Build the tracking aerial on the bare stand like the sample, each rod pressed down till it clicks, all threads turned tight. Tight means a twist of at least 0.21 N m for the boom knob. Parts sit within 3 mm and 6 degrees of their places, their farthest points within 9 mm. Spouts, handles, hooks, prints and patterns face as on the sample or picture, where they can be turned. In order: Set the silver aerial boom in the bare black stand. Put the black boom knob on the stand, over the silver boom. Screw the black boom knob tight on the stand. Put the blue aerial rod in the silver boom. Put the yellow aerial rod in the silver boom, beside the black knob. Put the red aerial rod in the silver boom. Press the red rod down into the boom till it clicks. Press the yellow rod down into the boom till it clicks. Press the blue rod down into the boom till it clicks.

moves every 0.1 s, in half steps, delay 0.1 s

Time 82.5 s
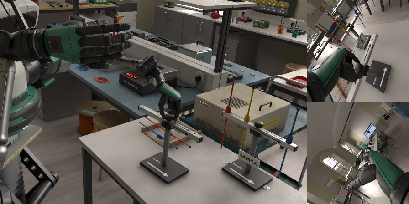C525 R478531415587484547546490412096t515488623i521606624m504606625r487607622l472604602e417617375 L522638529500600500400500494014t512475624i520435625m507456569r490458562l479460556e443605592

Lt497479496i502518494
Lt498478497i500519495
hold
Lt492494499i504504500
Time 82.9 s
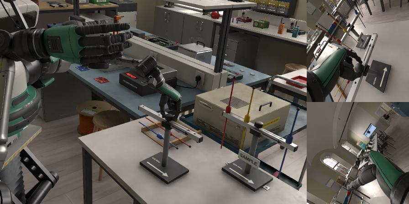C525 R478531415587484548546490412096t515488623i521606624m504606625r487607622l472604602e417617375 L522637529500600500400500494010t506472626i528439626m507456569r490458562l479460556e443605592

Lt491497498i504501499
L501502502500500500500t492498499i505497500
L501502502t498502500i501495500
Lt507506500i494492500
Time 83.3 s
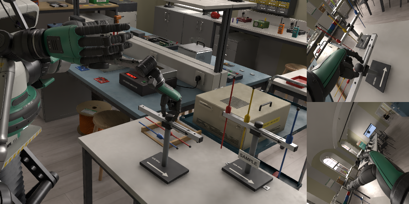C525 R478531415587484547546490412096t515488623i521606624m504606625r487607622l472604602e417617375 L522638529500600500400500494009t497471624i533438625m507456569r490458562l479460556e443605592

Lt515508500i486492500
Lt518507499i484494500
Lt513501499i489500499
Lt506492498i496508498
